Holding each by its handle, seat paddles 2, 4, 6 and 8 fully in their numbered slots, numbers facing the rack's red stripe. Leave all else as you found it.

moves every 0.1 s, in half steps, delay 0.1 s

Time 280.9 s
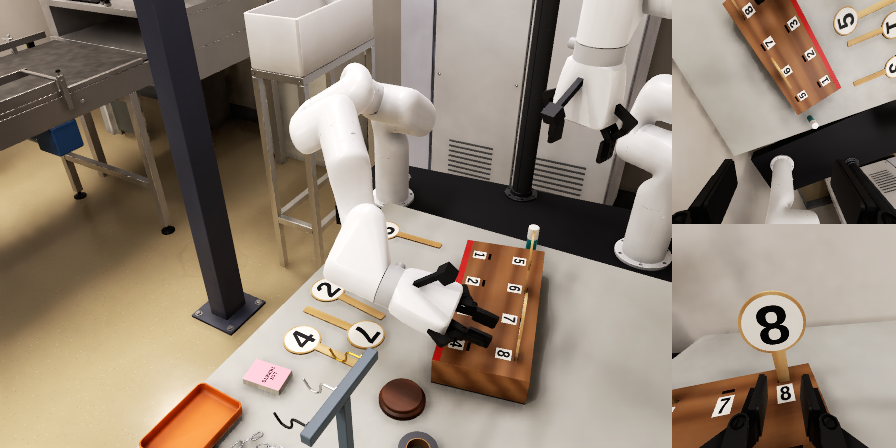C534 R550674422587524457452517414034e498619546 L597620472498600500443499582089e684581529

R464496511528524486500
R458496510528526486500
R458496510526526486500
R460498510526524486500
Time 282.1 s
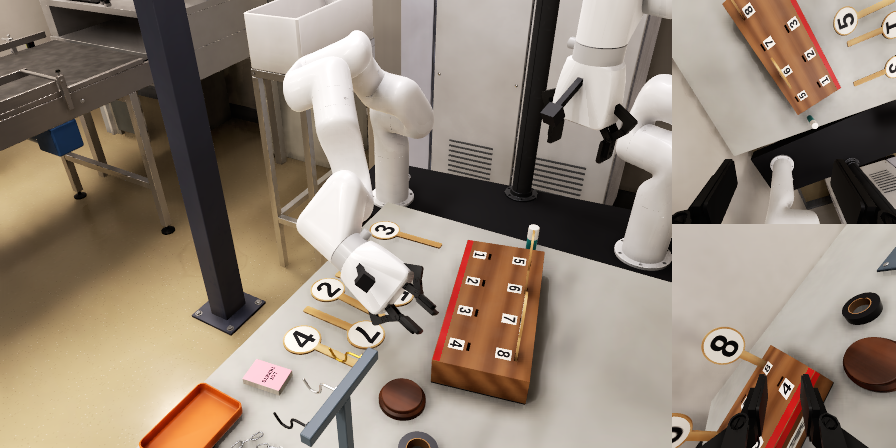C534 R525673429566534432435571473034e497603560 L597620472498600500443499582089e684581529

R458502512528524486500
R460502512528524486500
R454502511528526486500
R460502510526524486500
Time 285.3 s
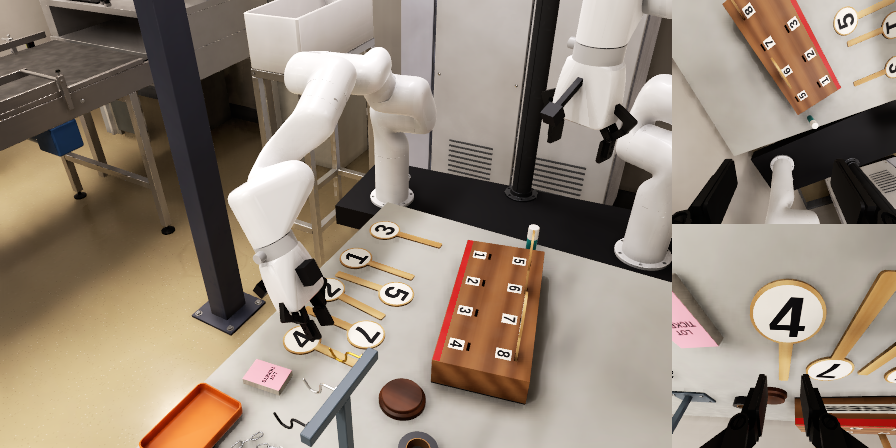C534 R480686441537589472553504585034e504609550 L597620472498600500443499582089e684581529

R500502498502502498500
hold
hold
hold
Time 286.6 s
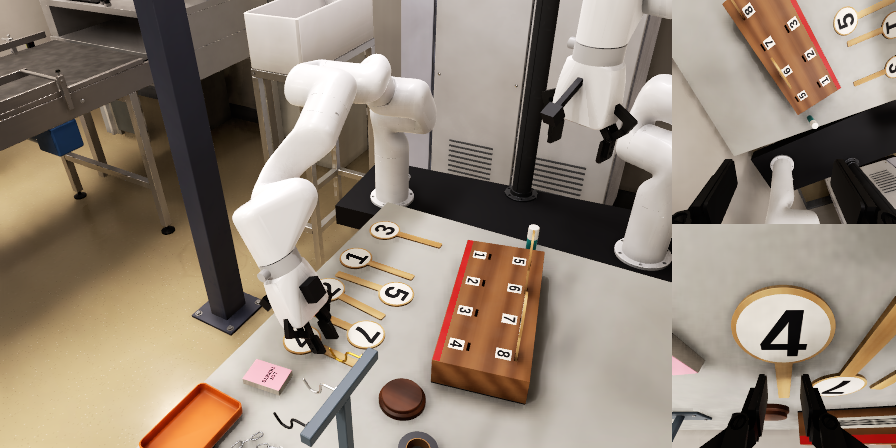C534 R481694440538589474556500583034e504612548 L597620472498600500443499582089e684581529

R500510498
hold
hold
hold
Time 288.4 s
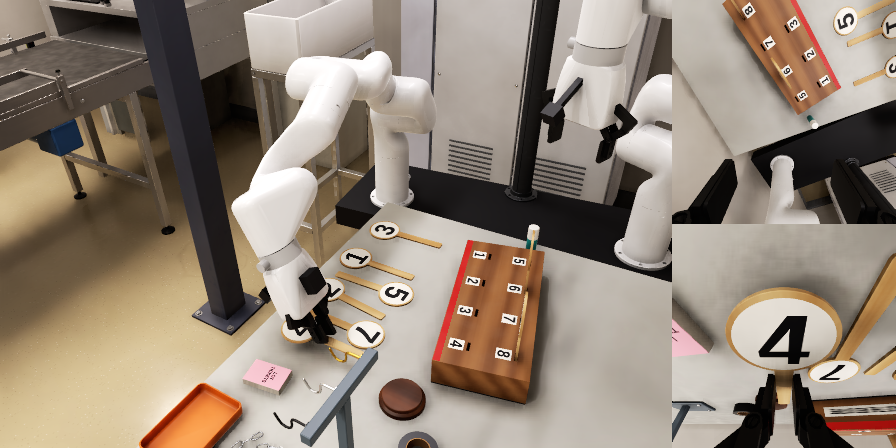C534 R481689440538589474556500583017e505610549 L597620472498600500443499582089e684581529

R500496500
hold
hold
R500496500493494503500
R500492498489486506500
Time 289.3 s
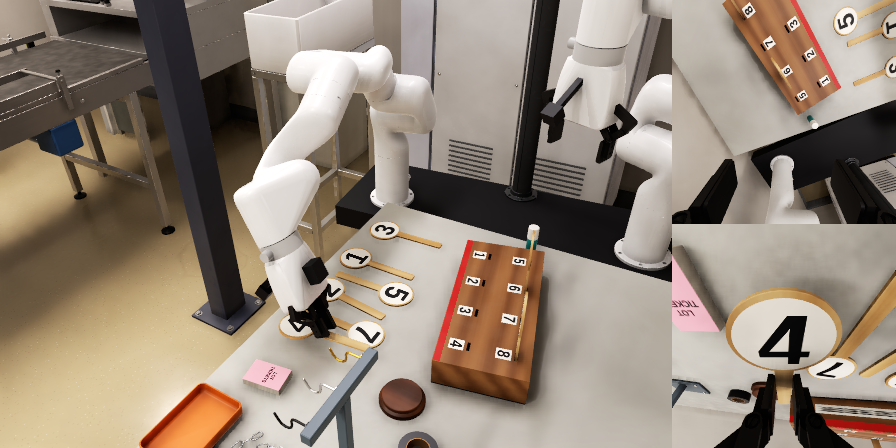C534 R482685440536588469545512588017e505607552 L597620472498600500443499582089e684581529

R510484498476472514500
R515482496476472513500
R515480496474472512500
R517482495474472512500
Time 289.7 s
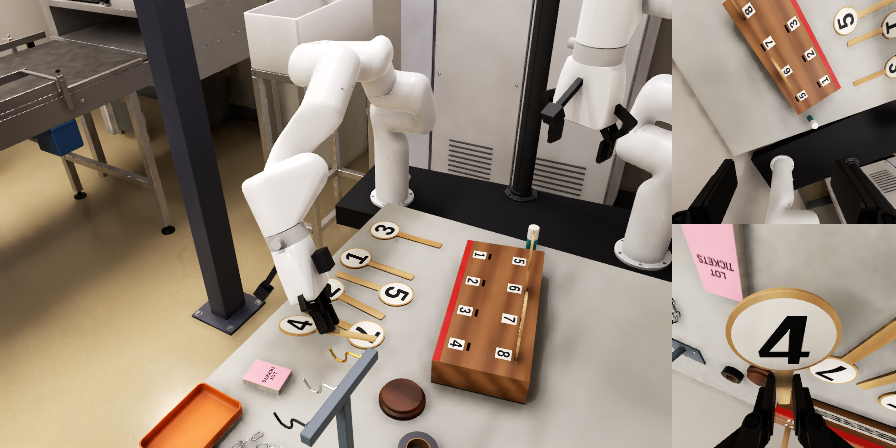C534 R484681439535585461524532591017e506602556 L597620472498600500443499582089e684581529

R519482495474472512500
R521480493476472513500
R521482495476472513500
R523482493474472514500
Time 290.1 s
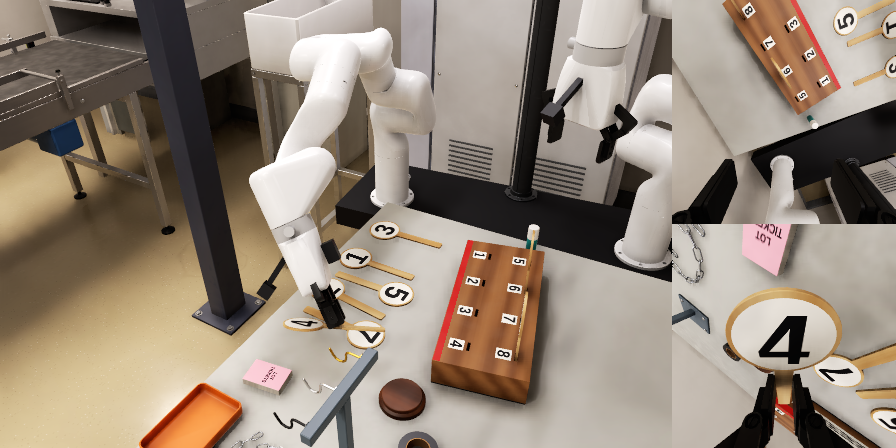C534 R488677438536580453503549587017e506599559 L597620472498600500443499582089e684581529

R525482494474472512500
R528480492474472512500
R525480494476472513500
R529482494476472513500
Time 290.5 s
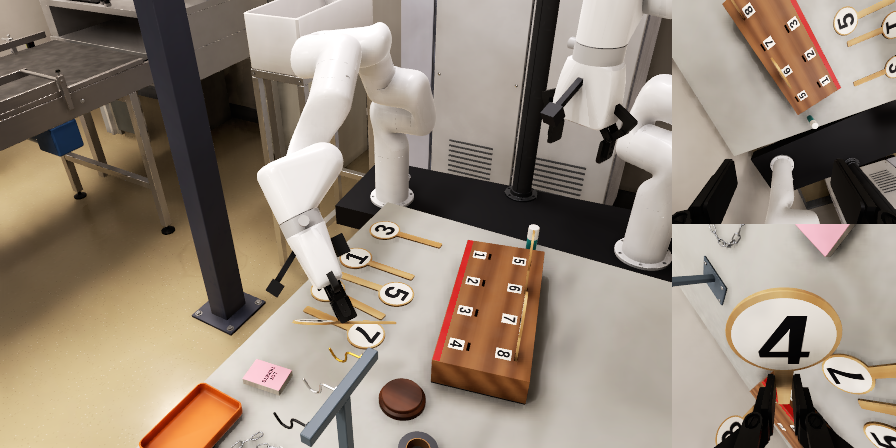C534 R493673436539575446481564575017e506597562 L597620472498600500443499582089e684581529

R531482493476472513500
R532480491474472512500
R529482492474472512500
R531484495474472512500
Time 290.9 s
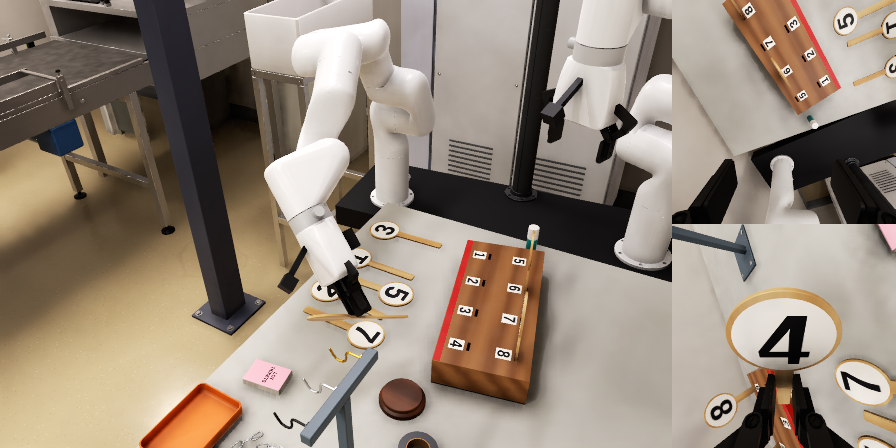C534 R499670435543569442462572557017e506596564 L597620472498600500443499582089e684581529

R533482493476472513500
R534482491476472513500
R534482491474472512500
R531484493474472512500
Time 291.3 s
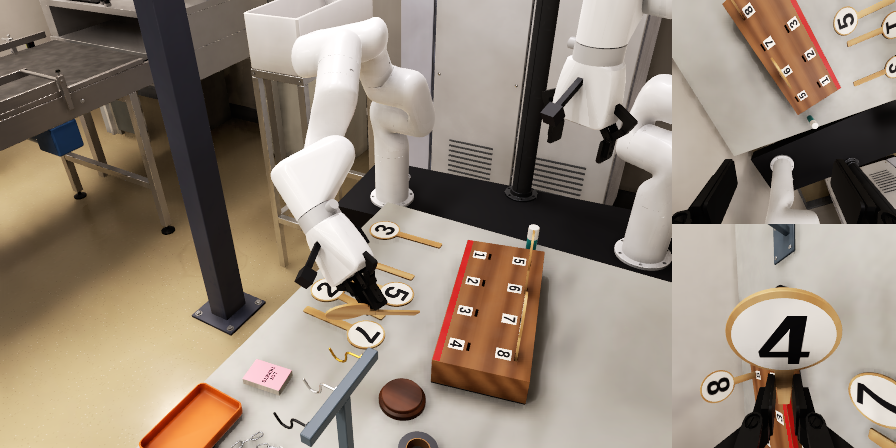C534 R506666433549563440445576535017e505595565 L597620472498600500443499582089e684581529

R535484493474472512500
R536484491476472513500
R533486493476472513500
R533486493474472512500
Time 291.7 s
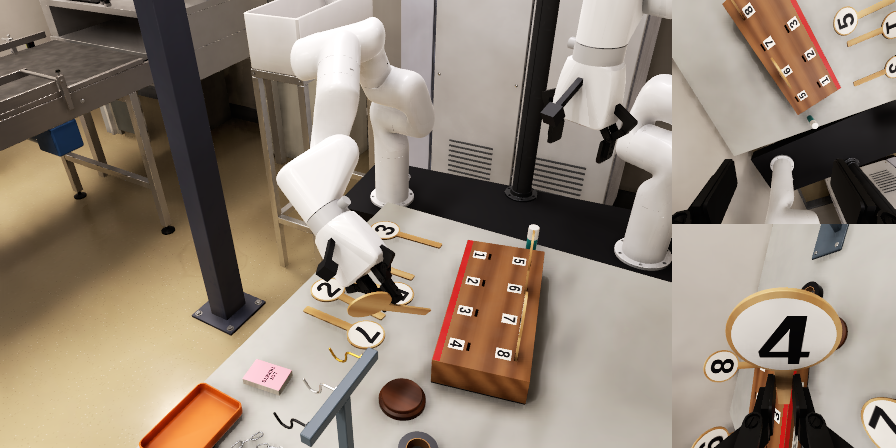C534 R512663432556557439434575509017e504596565 L597620472498600500443499582089e684581529

R533488493474472512500
R531488493476472513500
R531486493476472513500
R533490493476472513500
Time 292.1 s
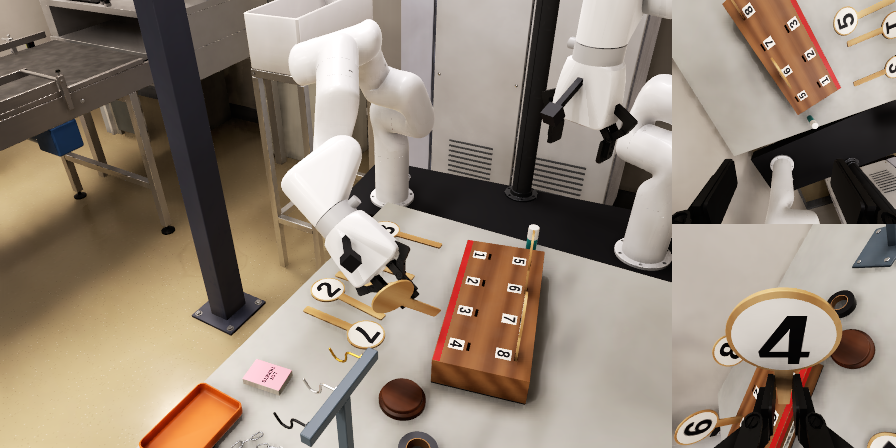C534 R519660430563551441428568483017e502598563 L597620472498600500443499582089e684581529

R533492493474472512500
R531490495474472512500
R529492494474472512500
R529494494476472513500
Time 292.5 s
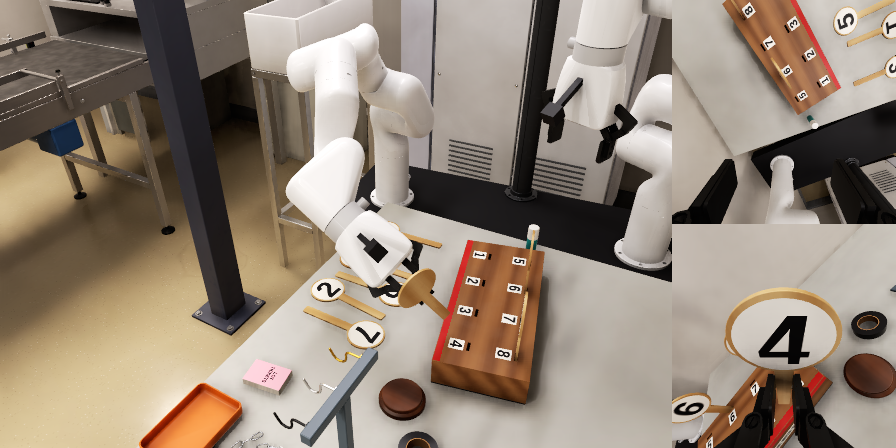C534 R525658429569548445428557460017e501600561 L597620472498600500443499582089e684581529

R527496494476472513500
R529494496474470514500
R527496496474472512500
R523500495476472513500
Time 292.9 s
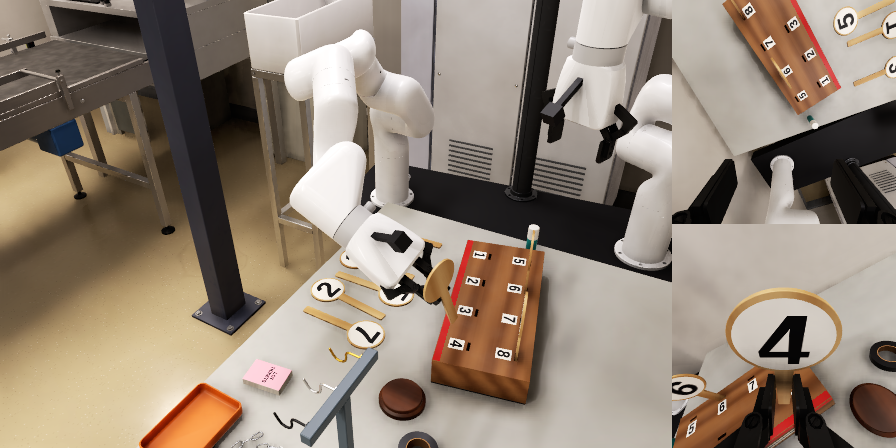C534 R531657428575545452435539435017e499603558 L597620472498600500443499582089e684581529

R523502495476472513500
R523500495476472513500
R521500497476472513500
R519504497476472513500
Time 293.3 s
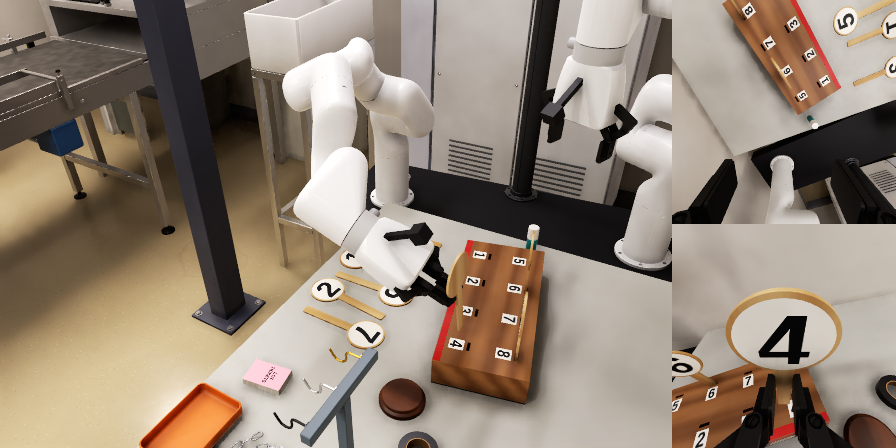C534 R536657427580545460447521418017e498607555 L597620472498600500443499582089e684581529

R517508496478476511500
R517512496480480509500
R514518498487486506500
R510522498493492503500
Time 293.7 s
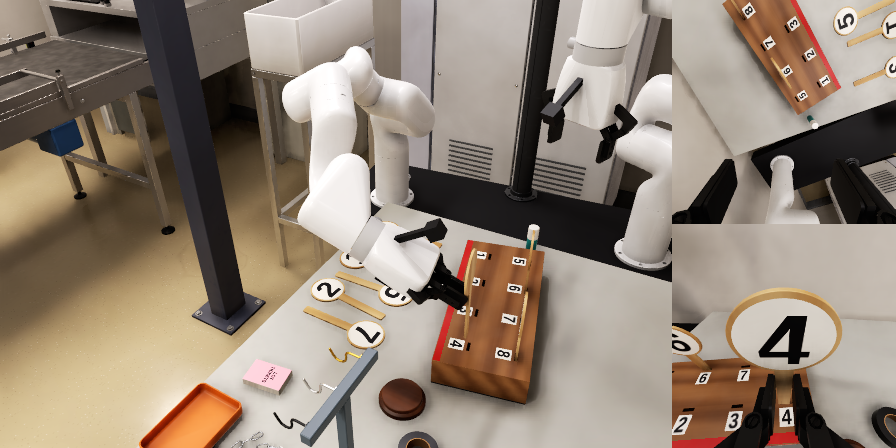C534 R540658426583545467461503408017e498612551 L597620472498600500443499582089e684581529

R506516499
hold
hold
R500498500500500502500
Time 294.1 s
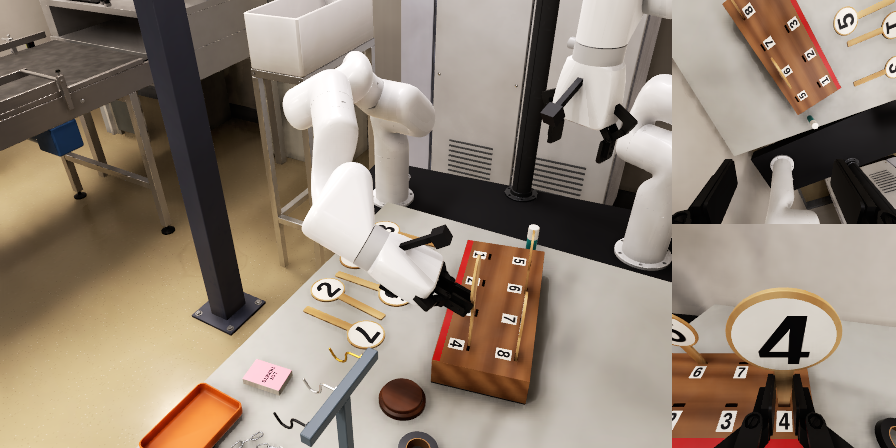C534 R541662426583545469465500406017e498614550 L597620472498600500443499582089e684581529

hold
hold
hold
hold
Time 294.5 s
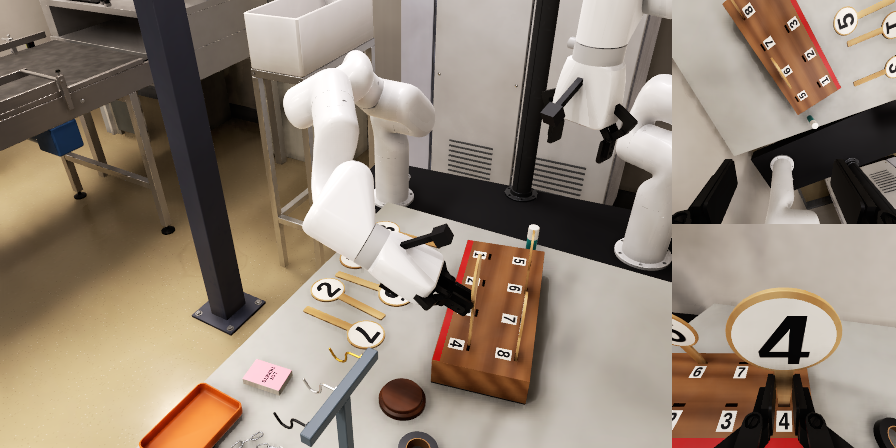C534 R541661426583546468465500406017e498613550 L597620472498600500443499582089e684581529

hold
R498506502
R498510502
R500512502
R500510500
R500508500
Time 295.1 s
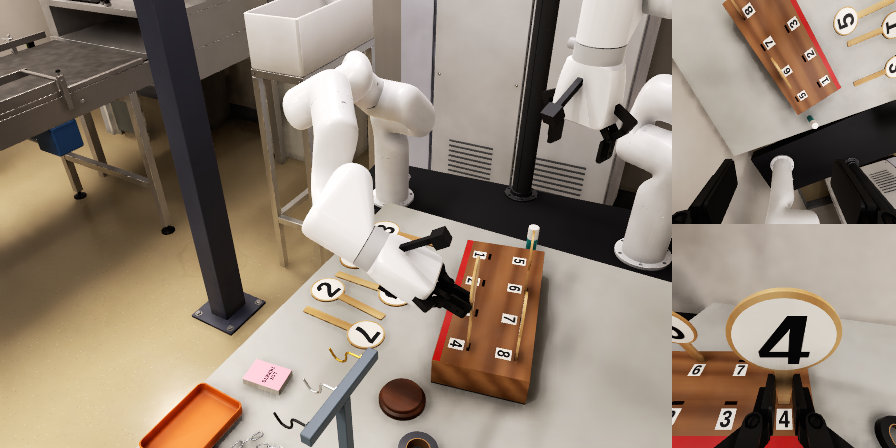C534 R541663426583546468465500406017e498613550 L597620472498600500443499582089e684581529

R500508500
R500508500
R500508500
R500506500
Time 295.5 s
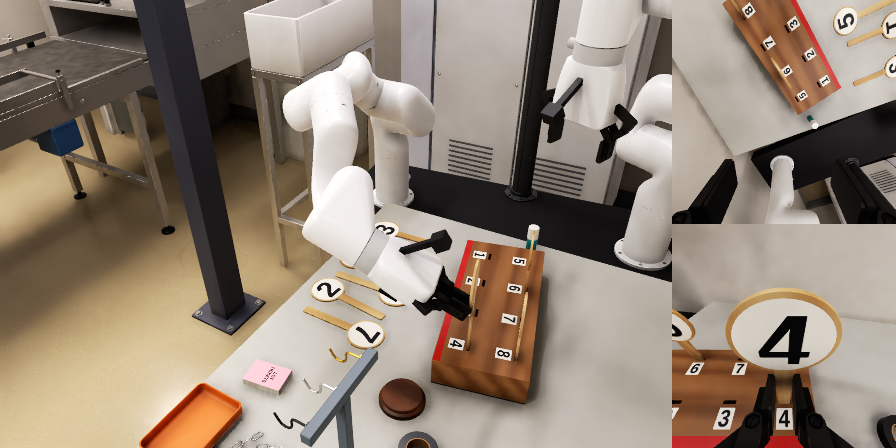C534 R541664426583546468465500406017e498614549 L597620472498600500443499582089e684581529

hold
hold
R500502500
R500512500
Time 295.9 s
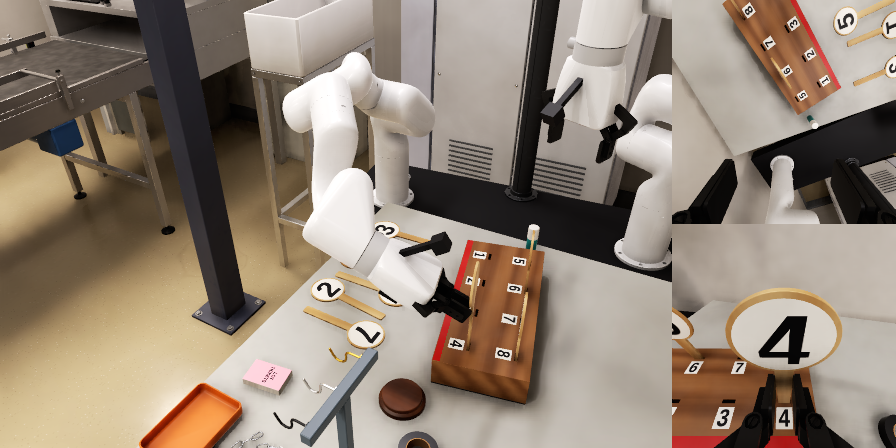C534 R541665426583546468465500406017e498614549 L597620472498600500443499582089e684581529

R500526500
R500538500
R500540500
R500536500
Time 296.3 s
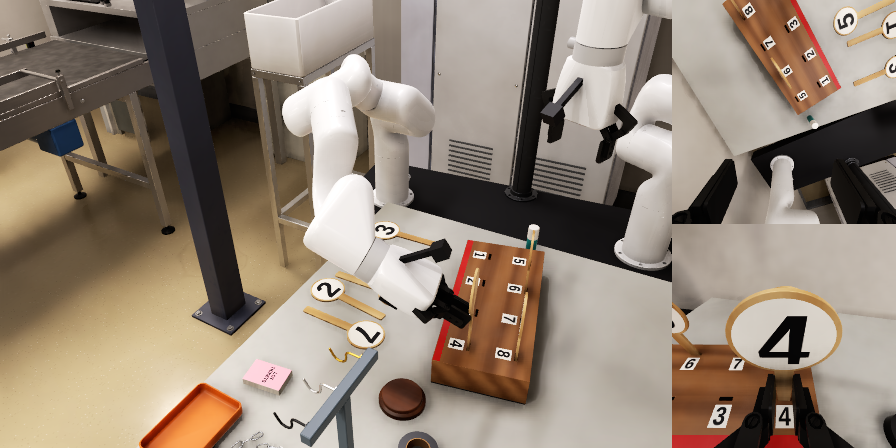C534 R541670426583546469465500406017e497616548 L597620472498600500443499582089e684581529

R500530500
R500522500
R500514500
hold
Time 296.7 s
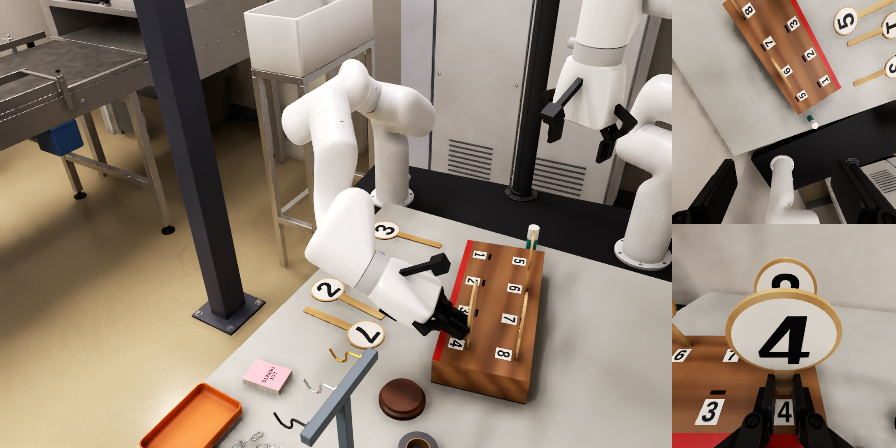C534 R541676426583546469465500406017e496618547 L597620472498600500443499582089e684581529

hold
hold
R500504500500500500517
hold
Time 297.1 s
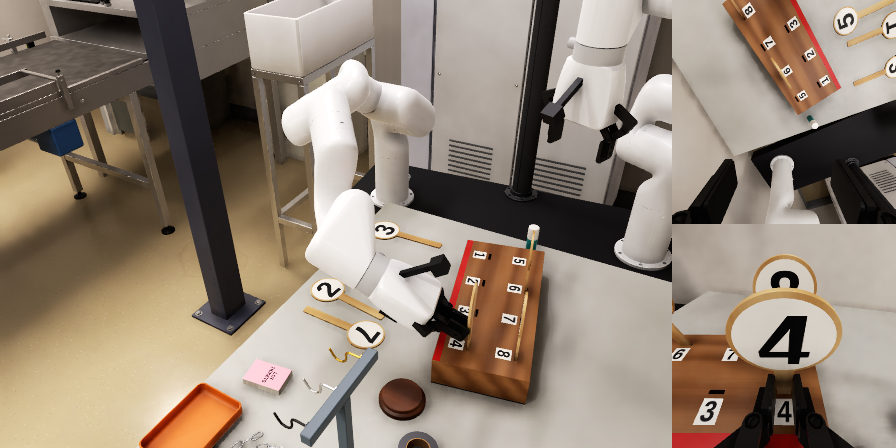C534 R541676426583546468465500406017e496618547 L597620472498600500443499582089e684581529

hold
hold
hold
hold
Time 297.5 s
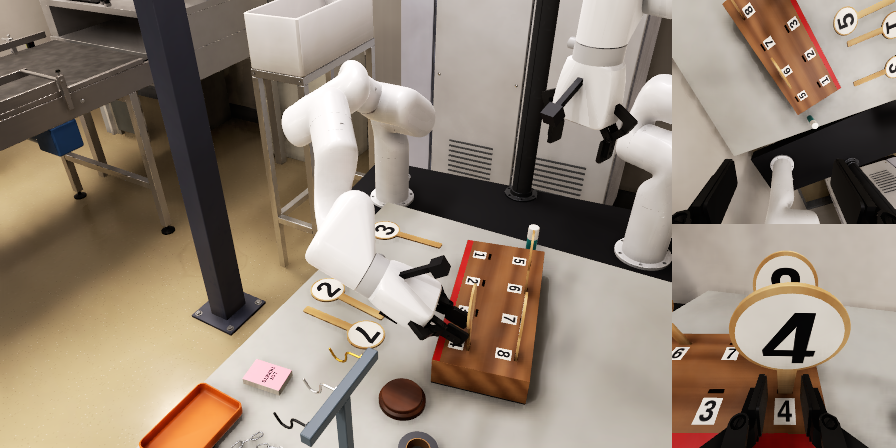C534 R541677426583546469465500406034e496618547 L597620472498600500443499582089e684581529

hold
hold
hold
hold
